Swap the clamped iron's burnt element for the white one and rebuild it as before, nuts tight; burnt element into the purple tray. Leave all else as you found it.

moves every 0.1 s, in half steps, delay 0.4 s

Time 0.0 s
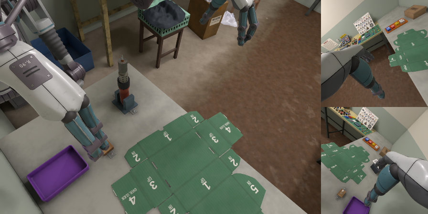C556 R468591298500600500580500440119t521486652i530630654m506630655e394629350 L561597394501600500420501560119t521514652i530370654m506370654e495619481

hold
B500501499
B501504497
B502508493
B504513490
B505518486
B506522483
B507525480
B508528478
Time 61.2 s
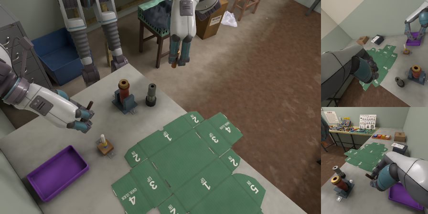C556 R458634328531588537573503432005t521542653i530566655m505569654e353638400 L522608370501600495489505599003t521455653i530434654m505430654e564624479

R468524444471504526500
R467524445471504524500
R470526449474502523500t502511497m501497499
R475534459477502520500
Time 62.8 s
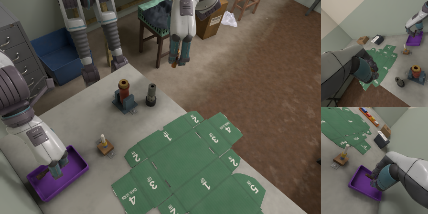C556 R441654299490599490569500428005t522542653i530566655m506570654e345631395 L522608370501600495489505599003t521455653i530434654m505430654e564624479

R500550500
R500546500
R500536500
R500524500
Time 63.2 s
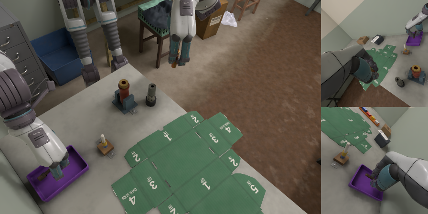C556 R441657299490599490569500428005t522542653i530566655m506570654e345631396 L522608370501600495489505599003t521455653i530434654m505430654e564624479

R499520502
R500510500
hold
hold
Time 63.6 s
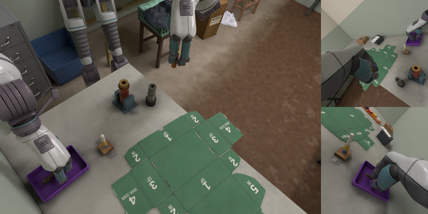C556 R441665299490599490569500428005t522542653i530566655m506570654e345633399 L522608370501600495489505599003t521455653i530434654m505430654e564624479

hold
R500500500500500500500
hold
hold
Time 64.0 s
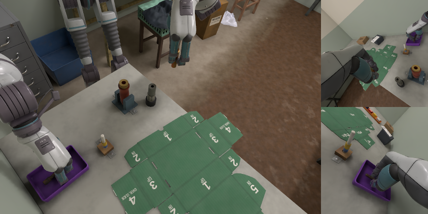C556 R441667299490599489569499428005t522542653i530566654m506570654e345634399 L522608371501600495489506599003t521455653i530434654m505430654e564624479

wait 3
R500500500
hold
Rt501508497i499495498m500498499
R500504500t500502500i500498500m500499500
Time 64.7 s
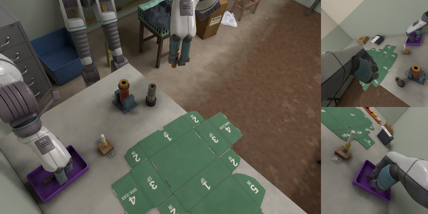C556 R441667299490599489569499428005t522542653i530566654m506570654e345634399 L522608370501600495489505599003t521455653i530434654m505430654e564624479

R500506500t500499500i500501500m500501500
R500506500501498503500
Ri500502500m500502500
Rt501500500i500502500
R499502502500498500500t500497500i500505500m500504500
R499492502t500495500i500510501m500506500
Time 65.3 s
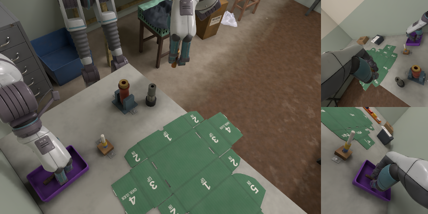C556 R441667299490599489569499428008t521540653i530566654m506570654e345634399 L522608370501600495489506599003t521455653i530434654m505430654e564624479

R500474500i500514501m500505500
R503448499t500499500i500509500
R503432503t500502500i500503500
R512428508501494498500t500503500i500499500
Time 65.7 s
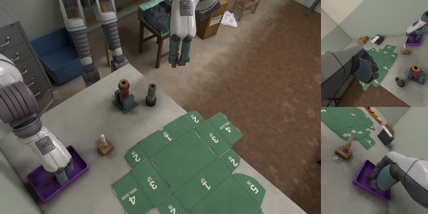C556 R441666299489599490570500429015t521537653i530570654m506574654e345634399 L522608370501600495489505599003t521455653i530434654m505430654e564624479

R524434516503488497500t500503500i500498500
R543448529504482493500
R557458537505476491500
R570466545507470490500
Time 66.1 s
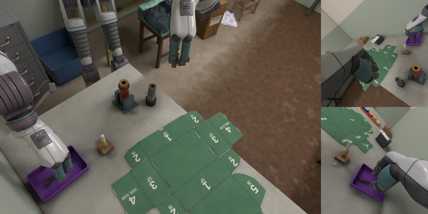C556 R442654300490599489571499430020t521537653i530579655m506577654e345631395 L522608370501600495489505599003t521455653i530434654m505430654e564624479

R575466549507466490500
R575470549508468488500
R568474545508470488500
R556484537506476489500
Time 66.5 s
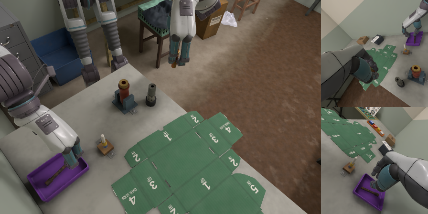C556 R451646306496599491580498440018t521539653i530577654m506577654e347629392 L522608370501600495489505599003t521455653i530434654m505430654e564624479

R542498526504482493500
R525512514503488497500
R512518508
R505514504501498498500
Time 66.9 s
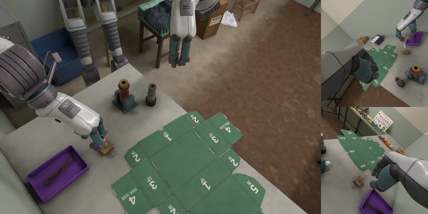C556 R467640316505600495591493460018t521539653i530577654m506577654e354629388 L522608370501600495489505599003t521455653i530434654m505430654e564624479

R501506503
hold
hold
R501502498t500499500
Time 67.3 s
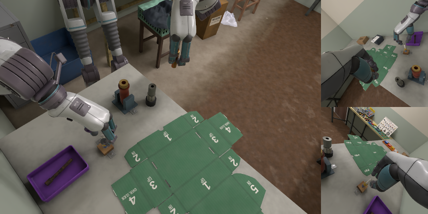C556 R471642318507600497593493465018t521539653i530577654m506577654e356630388 L522608370501600495489505599003t521455653i530434654m505430654e564624479

R501512498t500497500i500503500m500503500
R503524497
R503534499
R501538498e505516516
R501538498e503514516
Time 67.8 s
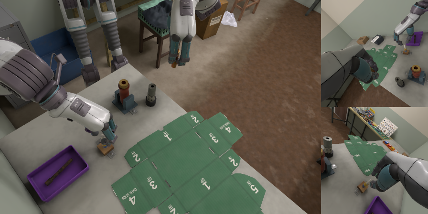C556 R471643318508600497593492465018t521538653i530577654m506577654e356630389 L522608370501600495489505599003t521455653i530434654m505430654e564624479

R500532500e500512513
R500518500
hold
hold
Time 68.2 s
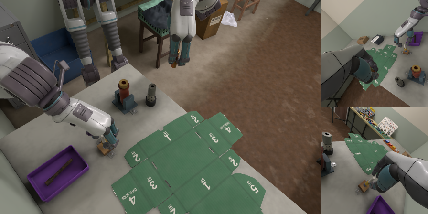C556 R471649318508600497593492465024t521536653i530580654m506580654e356633392 L522608370501600495489505599003t521455653i530434654m505430654e564624479

R500500500
hold
Rt500505500i500497500m500496500
Rt500506500i500495500m500495500
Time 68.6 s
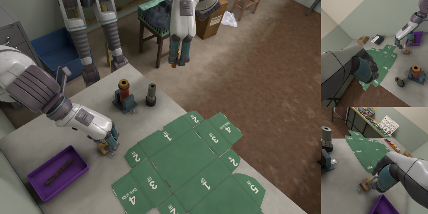C556 R471653318508600497593492465024t521536653i530580655m506580655e356634392 L522608370501600495489505599003t521455653i530434654m505430654e565624479

Rt500506500m500495500
Rt500505500i500495500m500495500
Rt500505500i500495500m500495500
Rt500505500i500495500m500495500
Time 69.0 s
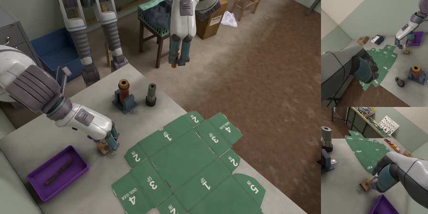C556 R471653318508600497593492465020t521538653i530579655m506578655e356634392 L522608370501600495489505599003t521455653i530434654m505430654e565624479

Rt500505500i500495500m500495500
Rt500500499i500499500m500495500
Rm500495500
Rt500506498i500496498m500500499
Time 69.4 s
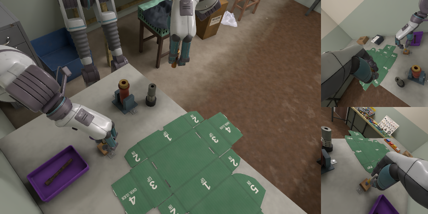C556 R471653318508600497593492465007t521544653i530573655m506572655e356634392 L522608370501600495489505599003t521455653i530434654m505430654e565624479

Rt501511498i500493498m500500499
Rt502514496i499491497m500499498
hold
Rt502511497i499490497
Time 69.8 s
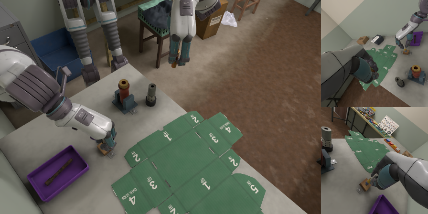C556 R471653318508600497593492465004t521545653i530572655m506567655e356634392 L522608370501600495489505599003t521455653i530434654m505430654e564624479

R500492500t503510497
R500478500
R500460500
R501444504
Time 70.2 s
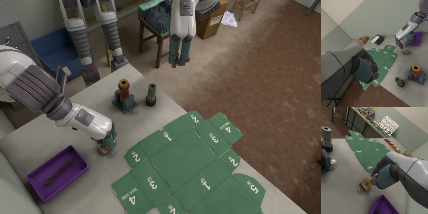C556 R471653318508600497593492465000t520549653i530572655m506565653e356634392 L522608370501600495489505599003t521455653i530434654m505430654e565624479

R504436514502500501500
R507434530503500503500
R516436549505500504500
R523440572507500504500
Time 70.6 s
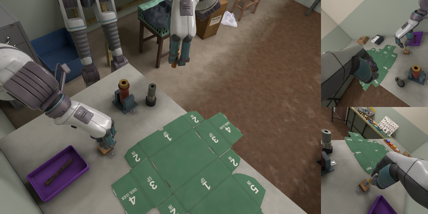C556 R471648318508600497593492465000t520548653i530572655m506565653e356632390 L522608370501600495489505599003t521455653i530434654m505430654e565624479

R529444587508500507500
R530446591508500507500
R529448593508500507500
R529448593508498507500
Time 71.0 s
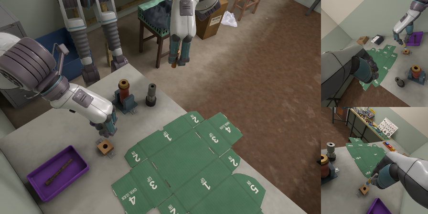C556 R473636324506600499593494464000t520548653i530572655m506565653e357630387 L522608370501600495489505599003t521455653i530434654m505430654e565624479

R528450589508498507500e550502487
R526456582509500505500
R524468571509500505500
R517486554507500504500
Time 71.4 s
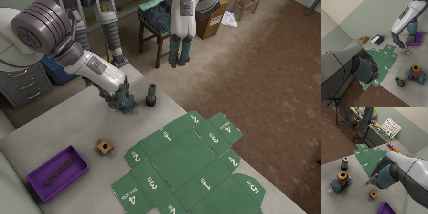C556 R478625342502600503593499464000t520548653i530572655m506565653e362629384 L522608370501600495489505599003t521455653i530434654m505430654e565624479

R511506533
R505522516
R502524507
Ri500489496
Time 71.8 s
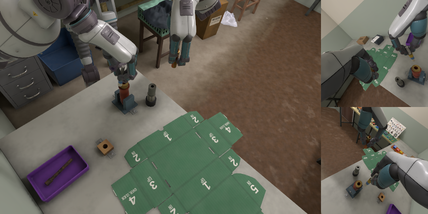C556 R484616360498600509593505465000t520548653i530572655m506565653e373630382 L522608370501600495489505599003t521455653i530434654m505430654e564624479

R500504500
hold
hold
hold
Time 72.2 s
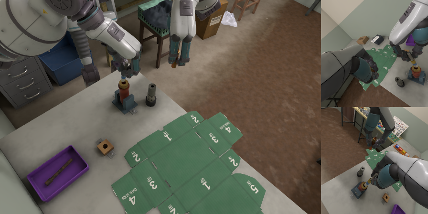C556 R485619364497599510593506464000t520548653i530572655m506565653e373632384 L522608370501600495489505599003t521455653i530434654m505430654e564624479

R496502499503500497500
R496504501504500493500t504510497
R494506500502500492500
R496506499500500494500
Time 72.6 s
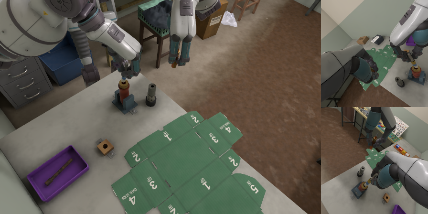C556 R485620364498599510593506465000t520548653i530571655m506565653e372632384 L522608370501600495489505599003t521455653i530434654m505430654e564624479

R498510499
R499512502
R499508502499500497500
R497504503495502496500
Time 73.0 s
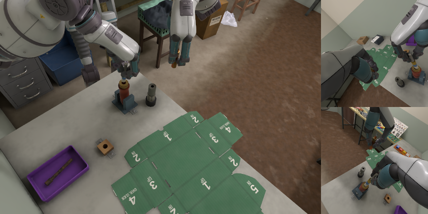C556 R485620364501599512594503465000t521548653i530571655m506565653e370633386 L522608370501600495489505599003t521455653i530434654m505430654e564624479

R494504506492502493500
R493504510488500490500
R493504510487500489500
R492504512488500490500
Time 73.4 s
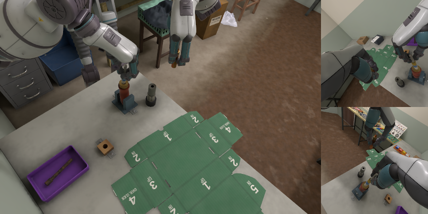C556 R484622364503599511594501465000t521548653i530571655m506565653e368634389 L522608370501600495489505599003t521455653i530434654m505430654e564624479

R493504508490500493500
R494508506494500494500t505510497i499489496
R497508503
R499510502
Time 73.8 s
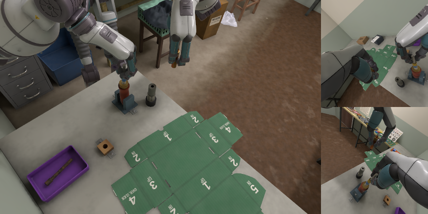C556 R483623365509600503593492464000t521548653i530571655m506565653e362637393 L522608370501600495489505599003t521455653i530434654m505430654e564624479

R500508500
R500510500
R500510500
R500510500
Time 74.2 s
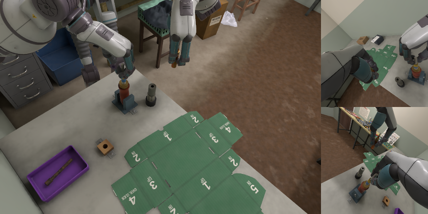C556 R482624366513599499593488465000t521548653i530571655m506565653e359638396 L522608370501600495489505599003t521455653i530434654m505430654e564624479

R500508500
hold
R500504500
hold
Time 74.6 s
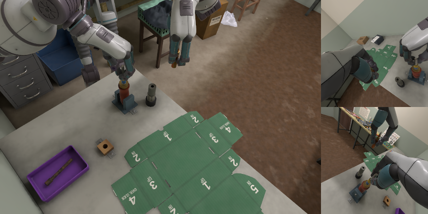C556 R482626366513599499593488465000t521548653i530571655m506565653e358638397 L522608370501600495489505599003t521455653i530434654m505430654e564624479

R500500500
hold
hold
hold
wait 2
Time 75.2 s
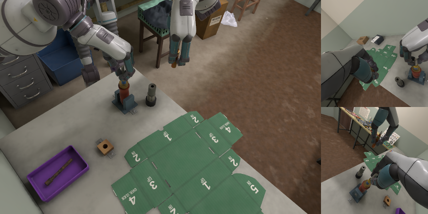C556 R482627366513599499593488465000t521548653i530571655m506565653e358638397 L522608370501600495489505599003t521455653i530434654m505430654e564624479

Rt503508498i499491497
R500500500500498500500t501503499i500497499
Rt500499500i500501500
Rm500501500
R500502500500498500500t500499500i500501500m500502500
R500498500
R500486500t501497500i500502500m500503500
R501470498t501493500i500506500m500508501
